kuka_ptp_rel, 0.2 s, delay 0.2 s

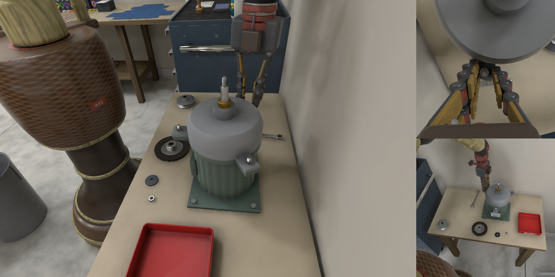R joints -11 33 32 68 -6 49 95, 693 112 900, -1 -9 -100, -98 -18 2, 20. Torso joints 254. Camera 881 -316 1191, -45 60 -66, 83 55 -6

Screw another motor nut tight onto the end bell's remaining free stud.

PTP_REL {A1 -0.02, A2 0.08, A3 -0.68, A4 0.22, A5 0.15, A6 0.20, A7 -23.91}
